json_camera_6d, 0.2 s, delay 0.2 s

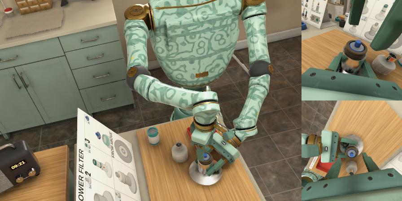R 184 166 978, 13 74 66, -50 63 -60, 63. L 192 237 1038, -73 68 -6, -53 -51 68, 54. Base. Camera 947, -14 -73 -67
{"right": {"position": [0.184, 0.166, 0.978], "rotation": [0.857, 0.257, -0.447, -0.500, 0.625, -0.599], "gripper": 0.063}, "left": {"position": [0.192, 0.237, 1.038], "rotation": [-0.429, -0.525, -0.735, -0.534, -0.509, 0.675], "gripper": 0.054}, "base": [0.000, 0.000, 0.000]}

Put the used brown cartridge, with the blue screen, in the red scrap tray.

{"right": {"position": [0.188, 0.182, 0.992], "rotation": [0.857, 0.257, -0.447, -0.500, 0.625, -0.600], "gripper": 0.063}, "left": {"position": [0.192, 0.236, 1.037], "rotation": [-0.427, -0.529, -0.734, -0.535, -0.507, 0.676], "gripper": 0.044}, "base": [0.000, 0.000, 0.000]}
